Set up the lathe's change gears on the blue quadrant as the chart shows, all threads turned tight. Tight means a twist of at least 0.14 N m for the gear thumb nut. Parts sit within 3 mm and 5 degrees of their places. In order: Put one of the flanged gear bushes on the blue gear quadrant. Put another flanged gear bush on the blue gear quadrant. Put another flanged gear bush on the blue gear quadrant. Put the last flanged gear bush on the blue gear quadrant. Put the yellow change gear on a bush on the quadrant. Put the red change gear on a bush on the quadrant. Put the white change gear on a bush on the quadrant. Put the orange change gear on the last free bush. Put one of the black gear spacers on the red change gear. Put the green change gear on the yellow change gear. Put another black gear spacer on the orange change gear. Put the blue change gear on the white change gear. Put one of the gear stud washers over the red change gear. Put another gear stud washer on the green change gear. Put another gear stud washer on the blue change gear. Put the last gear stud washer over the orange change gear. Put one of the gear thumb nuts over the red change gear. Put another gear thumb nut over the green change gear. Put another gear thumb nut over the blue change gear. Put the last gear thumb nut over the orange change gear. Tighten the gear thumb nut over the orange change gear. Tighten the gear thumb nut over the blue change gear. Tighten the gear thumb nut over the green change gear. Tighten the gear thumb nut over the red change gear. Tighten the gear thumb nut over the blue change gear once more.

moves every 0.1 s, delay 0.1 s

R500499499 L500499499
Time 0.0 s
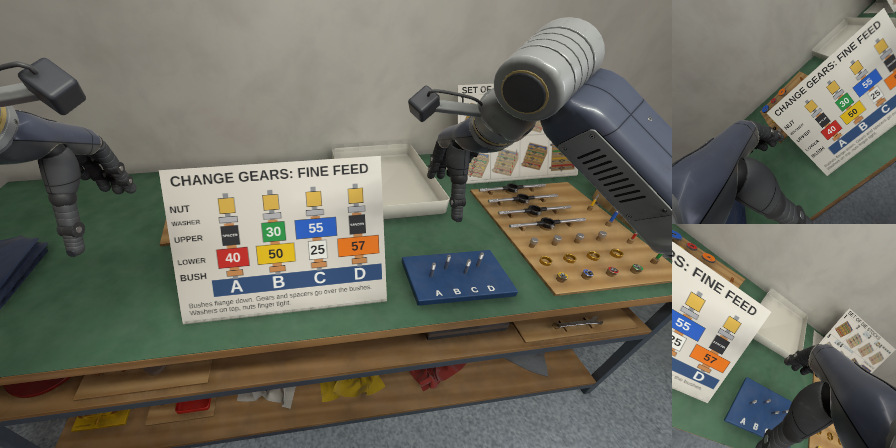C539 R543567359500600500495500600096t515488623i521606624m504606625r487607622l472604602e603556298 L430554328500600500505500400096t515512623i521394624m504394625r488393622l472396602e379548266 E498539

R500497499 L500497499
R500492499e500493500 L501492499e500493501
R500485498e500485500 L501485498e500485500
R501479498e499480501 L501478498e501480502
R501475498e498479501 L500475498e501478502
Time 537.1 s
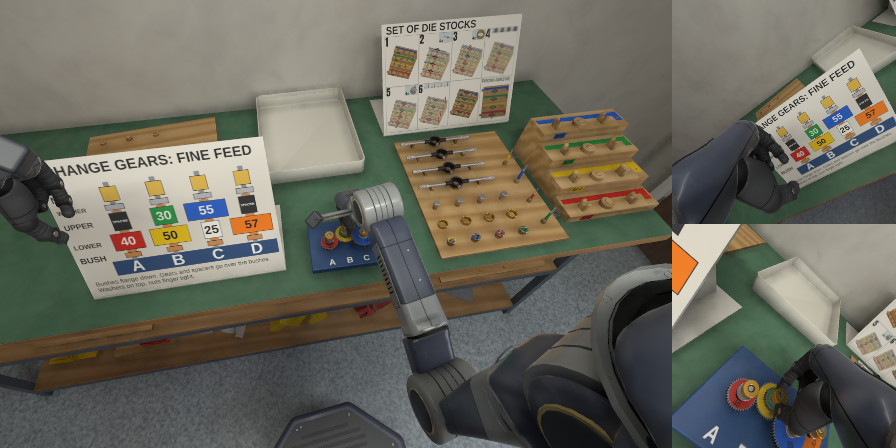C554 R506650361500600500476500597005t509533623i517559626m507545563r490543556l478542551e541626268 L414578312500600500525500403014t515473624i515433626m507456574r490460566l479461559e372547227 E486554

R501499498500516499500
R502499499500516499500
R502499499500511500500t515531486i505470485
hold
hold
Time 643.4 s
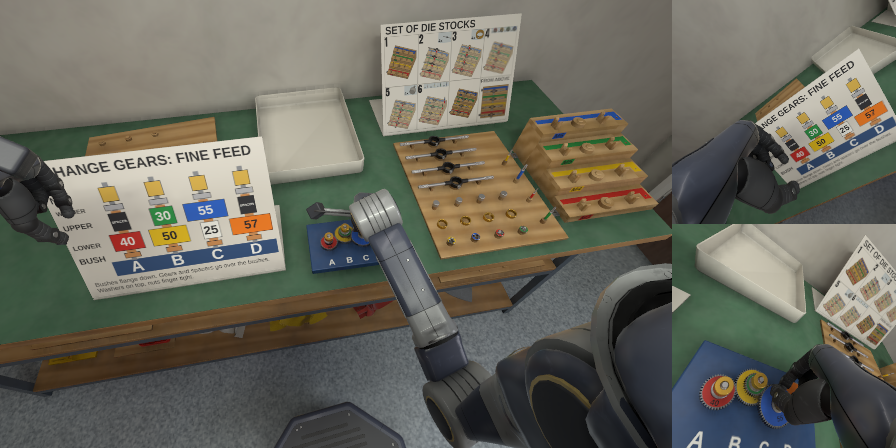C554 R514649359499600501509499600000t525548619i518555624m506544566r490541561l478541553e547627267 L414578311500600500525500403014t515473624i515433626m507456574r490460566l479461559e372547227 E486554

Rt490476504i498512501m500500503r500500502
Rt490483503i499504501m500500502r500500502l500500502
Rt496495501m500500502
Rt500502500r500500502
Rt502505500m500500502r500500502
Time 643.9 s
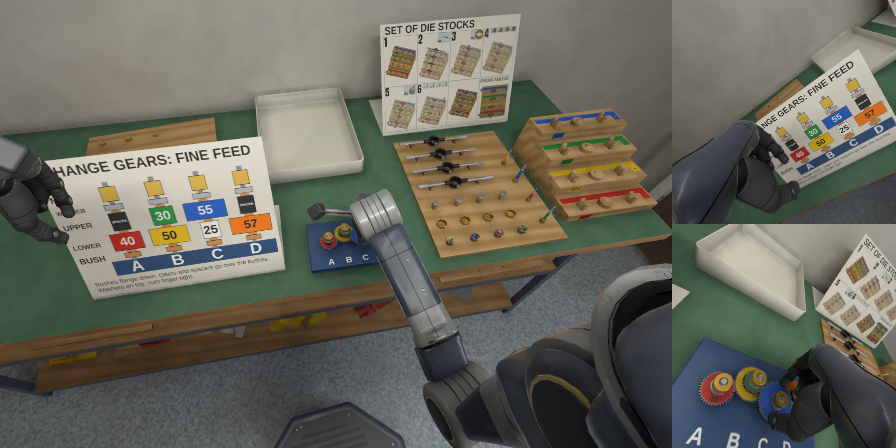C554 R515650359500600501509499600021t513521624i515569626m507544571r490540564l478540558e547627267 L414578312500600500525500403014t515473624i515433626m507456574r490460566l479461559e372547227 E486554

Rm500500502l501499501
Rt501502500
hold
R501498499t500496500i499504500m500500501
R503494497t500489500i499512500
R505487496499500499500
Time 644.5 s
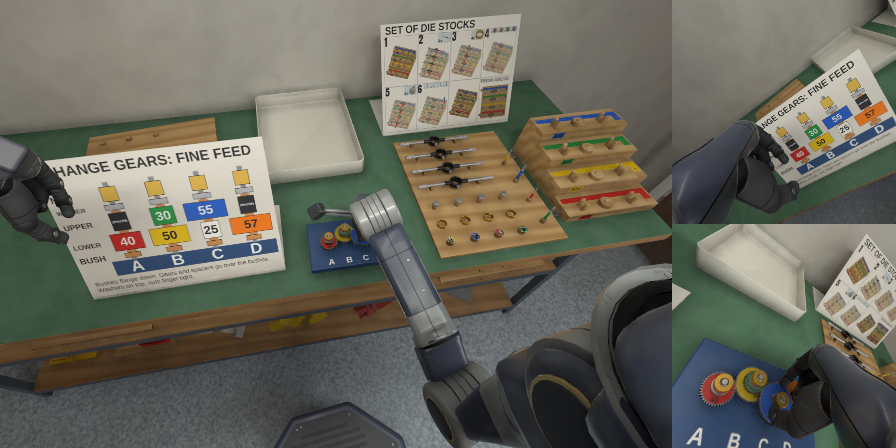C554 R515650359500600501509499600017t515524624i515570626m507544574r490540566l479539560e547627267 L414578312500600500525500403014t515473624i515433626m507456574r490460566l479461559e372547227 E486554

R505478497499496499500
R504469499500491500500i500501499
R508462497500489500500
R513460495500488500500i501500500
R516463494500487500500
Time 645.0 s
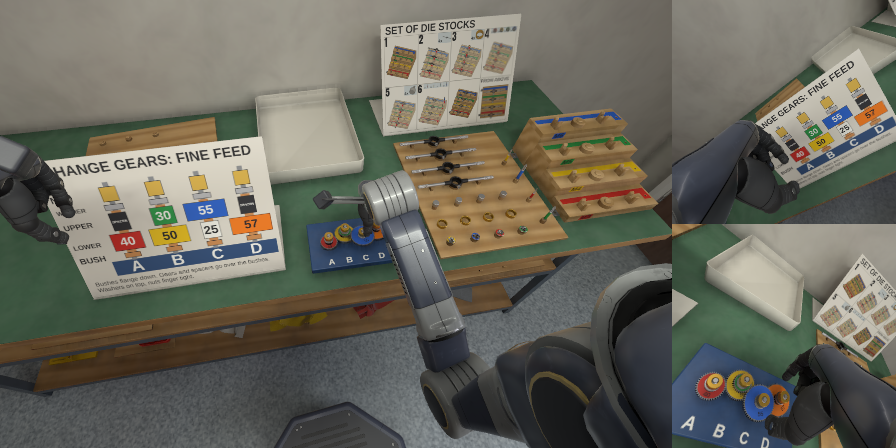C554 R517636358501600500498500600032t515514624i514580626m507544574r490540566l479539560e546626271 L414578312500600500525500403014t515473624i515433626m507456574r490460566l479461559e372547227 E486554

R517469493499487500500i500499500
R514478494499489501500i500499499
R510485496500492501500
R505493498500496500500
hold
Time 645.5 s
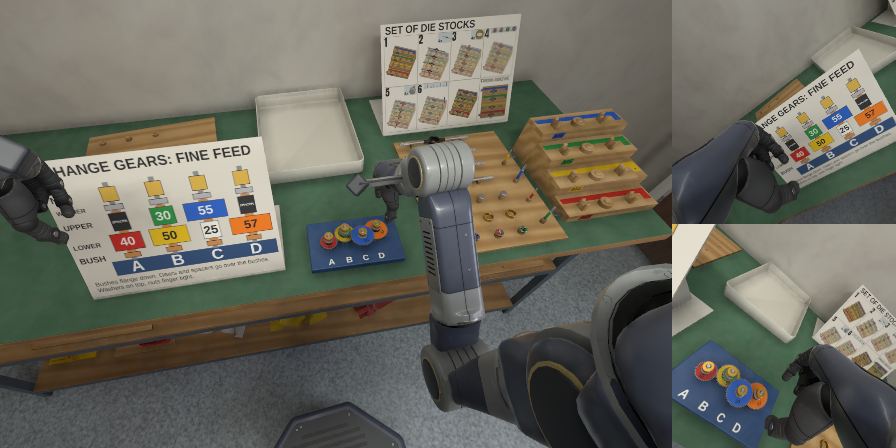C554 R524622355500600500477500597032t515514624i515579625m507544574r490540566l479539560e546625277 L414578312500600500525500403014t515473624i515433626m507456574r490460566l479461559e372547227 E486554

hold
R501500499500500500500
hold
hold
hold
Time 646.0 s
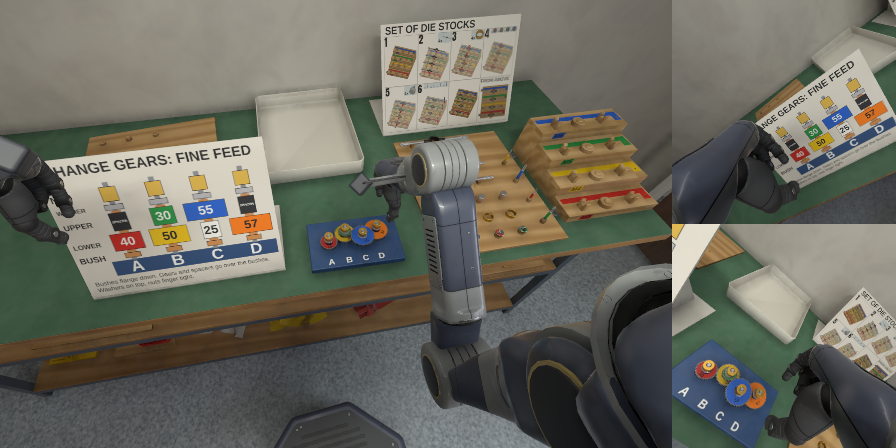C554 R525621355500600500476500597032t515514624i515579625m507544574r490540566l479539560e546624278 L414578312500600500525500403014t515473624i515433626m507456574r490460566l479461559e372547227 E486554

hold
hold
hold
hold
hold
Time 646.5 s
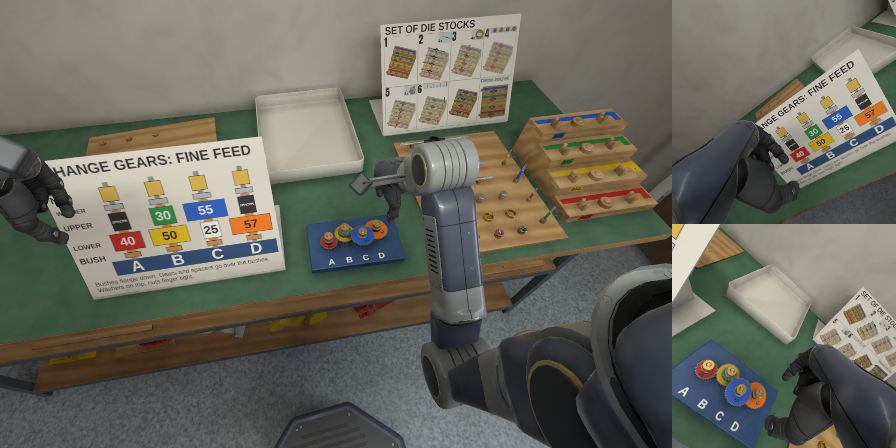C554 R525621355500600500476500597032t515514624i515579625m507544574r490540566l479539560e546624278 L414578312500600500525500403014t515473624i515433626m507456574r490460566l479461559e372547227 E486554

done
